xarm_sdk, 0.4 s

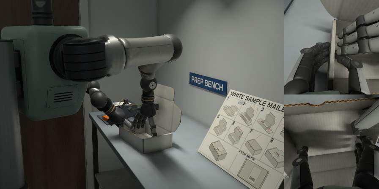R 543 87 928, 2 10 -100, 15 98 10, 126, tips 0 -76 145, 23 80 144, 0 74 147, -23 74 147. L 532 186 915, 69 -13 -71, -14 -99 5, 7, tips 0 12 142, 23 -12 146, 0 -13 146, -23 -14 146. Base. Camera -304 -949 1391, 61 77 -21, 78 -62 0
right.set_servo_cartesian([543.5, 87.3, 927.5, 174.5, 0.0, 171.1])
right.set_gripper_position(850)
right.move_thumb(0.0, -76.0, 144.9)
right.move_index(23.0, 80.1, 143.9)
right.move_middle(0.0, 74.1, 146.7)
right.move_ring(-23.0, 73.9, 146.9)
left.set_servo_cartesian([532.0, 186.0, 914.7, 175.8, -44.4, -4.9])
left.set_gripper_position(46)
left.move_thumb(0.0, 12.0, 142.4)
left.move_index(23.0, -12.1, 145.9)
left.move_middle(0.0, -12.6, 146.0)
left.move_ring(-23.0, -13.6, 145.6)
base.move(0.0, 0.0, 0.0)

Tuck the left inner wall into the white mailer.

right.set_servo_cartesian([547.5, 97.0, 970.6, 175.9, 0.3, 171.3])
right.move_thumb(0.0, -75.8, 145.0)
right.move_index(23.0, 63.6, 149.9)
right.move_middle(0.0, 73.4, 146.8)
right.move_ring(-23.0, 72.9, 147.0)
left.set_servo_cartesian([533.3, 185.4, 914.3, 175.6, -44.3, -4.8])
left.set_gripper_position(0)
left.move_thumb(0.0, 5.0, 139.4)
left.move_index(23.0, -10.8, 145.6)
left.move_middle(0.0, -9.5, 145.2)
left.move_ring(-23.0, -10.5, 144.4)
